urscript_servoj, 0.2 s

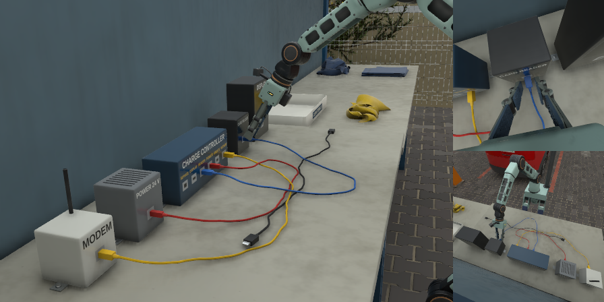R joints 16 45 7 81 4 25 -16, 740 -114 932, 50 0 -87, 1 -100 0, 33. Torso joints 348. Base. Camera 235 1278 1345, 37 -88 -31, -92 -38 -4
servoj([0.2719, 0.7846, 0.1136, 1.4183, 0.0649, 0.4325, -0.2745])
rq_move(195)
set_torso([0.348])
set_base([0.000, 0.000, 0.0000])

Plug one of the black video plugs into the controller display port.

servoj([0.2606, 0.6924, 0.1145, 1.5080, 0.0659, 0.4350, -0.2631])
set_base([0.000, 0.000, 0.0001])
